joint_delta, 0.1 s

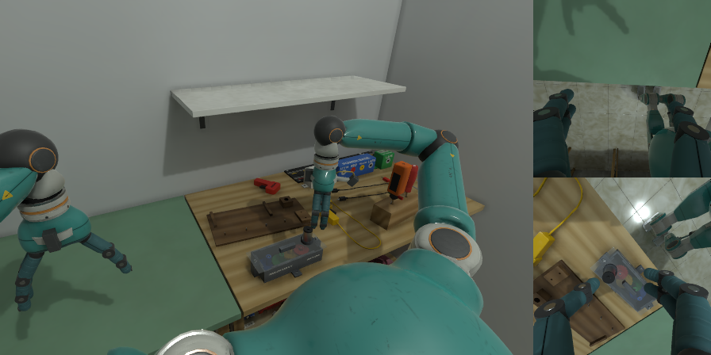R joints 133 82 -68 125 -61 97 115, 393 -180 163, -3 2 -100, -79 61 3, 61, tips 0 -40 145, 12 38 146, -12 38 146. L joints 155 112 -86 121 -60 112 -43, 361 361 221, 0 0 -100, 0 -100 0, 126, tips 0 75 145, 12 -74 147, -12 -74 147. Torso joints 292. Base. Camera -94 239 617, 78 -41 -48, -46 -89 2

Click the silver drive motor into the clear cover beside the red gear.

R503500502499506504501499t500500500i500501501m500500500
